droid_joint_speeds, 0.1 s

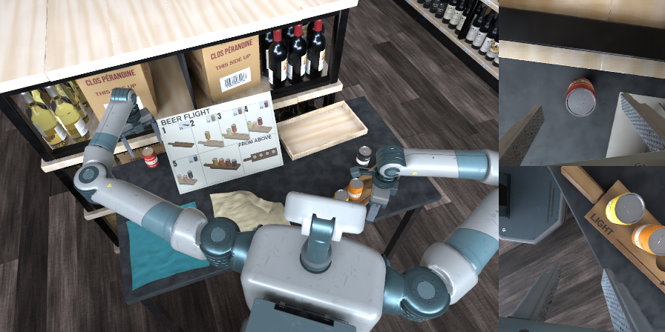R joints 100 38 -89 138 -80 89 11, 400 -140 143, 0 0 -100, 100 -2 0, 58. L joints 96 84 -91 76 90 -94 43, 478 744 115, 0 0 -100, 78 -63 0, 110. Torso joints 688. Base. Camera -277 -1 1205, 56 23 -80, 29 -95 -7

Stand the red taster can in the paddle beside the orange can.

[0.00, 0.00, 0.00, 0.00, 0.00, 0.00, 0.00, 0.55, -0.26, 0.00, -0.09, 0.01, 0.06, 0.35, 0.01, 0.14, 0.000, 0.000, 0.000, 0.00]
